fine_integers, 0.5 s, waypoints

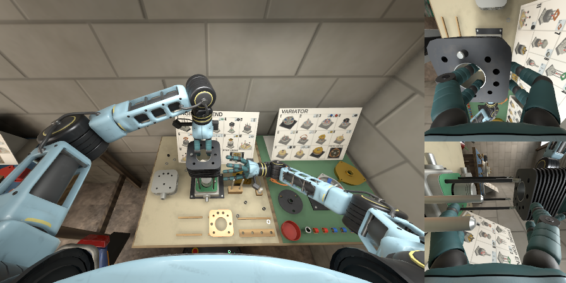R 422 -68 962, 1 100 4, 0 -4 100, 112, tips 19 -66 131, 19 66 131, -19 66 131, -19 -66 131. L 443 29 1102, -2 1 -100, 100 0 -2, 43, tips 19 28 130, 19 -31 131, -19 -30 131, -19 29 131. Base. Head 0 52. Camera 132 -2 1526, 62 0 -79, 0 -100 0
42217,-6760,96223,100,21771,22600,11170,1851,-6617,13081,1857,6558,13116,-1857,6552,13099,-1857,-6569,13142,44255,2913,110245,-22038,-22092,203,4277,1853,2809,12983,1857,-3088,13088,-1857,-3012,13095,-1857,2892,13050,0,0,0,-9,9010

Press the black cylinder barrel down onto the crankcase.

42129,-6638,96242,94,21783,22578,11170,1851,-6640,13072,1857,6556,13133,-1857,6537,13115,-1857,-6537,13121,44085,12482,111641,-21936,-22005,376,2802,1857,-344,11647,1857,1595,10634,-1857,1585,10658,-1857,-1661,10629,12,-5,-1,-8,9007
